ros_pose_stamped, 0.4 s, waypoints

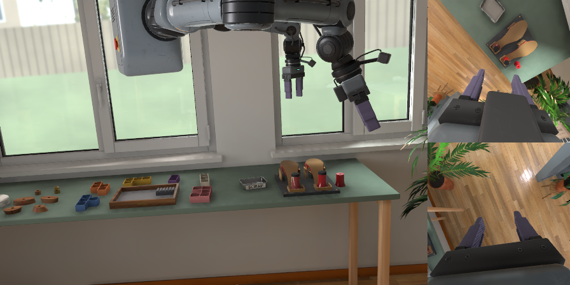R 463 -484 445, 34 -20 -92, -49 -87 0, 65. L 645 265 426, 0 0 -100, 91 41 0, 62. Base. Camera -173 -1316 655, 26 94 -23, 96 -29 -8
right_pose: {position: {x: 0.4628, y: -0.4838, z: 0.4452}, orientation: {x: 0.947, y: -0.249, z: 0.196, w: 0.053}}
right_gripper: {position: 0.0650}
left_pose: {position: {x: 0.6455, y: 0.2655, z: 0.4259}, orientation: {x: -0.542, y: -0.840, z: 0.000, w: 0.001}}
left_gripper: {position: 0.0620}
base: {forward: 0.0000, left: 0.0000, turn_left: 0.000}

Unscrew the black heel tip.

right_pose: {position: {x: 0.4623, y: -0.4839, z: 0.3470}, orientation: {x: 0.947, y: -0.250, z: 0.196, w: 0.053}}
left_pose: {position: {x: 0.6454, y: 0.2652, z: 0.3277}, orientation: {x: -0.541, y: -0.841, z: -0.001, w: 0.001}}
base: {forward: -0.0002, left: 0.0000, turn_left: 0.000}
